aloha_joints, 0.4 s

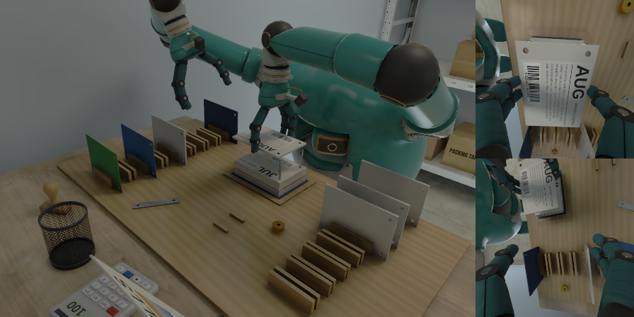R joints 122 85 -57 105 137 -104 70, 388 -199 214, -23 32 -92, 96 -7 -26, 116, tips 0 -67 146, 12 66 146, -12 66 147. L joints 141 42 -74 114 -61 88 104, 328 -29 125, 0 0 -100, 100 1 0, 99, tips 0 59 146, 12 -58 147, -12 -58 147. Torso joints 375. Base. Camera 963 488 512, -62 -62 -48, -71 70 2
[2.461, 0.739, -1.289, 1.995, -1.073, 1.542, 1.817, 0.79, 0.000, 0.059, 0.146, 0.012, -0.058, 0.147, -0.012, -0.058, 0.147, 2.135, 1.477, -0.997, 1.839, 2.396, -1.814, 1.225, 0.92, 0.000, -0.067, 0.146, 0.012, 0.066, 0.146, -0.012, 0.066, 0.147, 0.375, 0.000, 0.000, 0.000]

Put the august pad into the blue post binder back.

[2.445, 0.768, -1.293, 2.041, -1.094, 1.530, 1.826, 0.67, 0.000, 0.038, 0.146, 0.012, -0.041, 0.147, -0.012, -0.041, 0.147, 2.136, 1.476, -0.997, 1.839, 2.396, -1.813, 1.226, 0.92, 0.000, -0.067, 0.145, 0.012, 0.066, 0.146, -0.012, 0.066, 0.147, 0.375, 0.000, 0.000, 0.000]
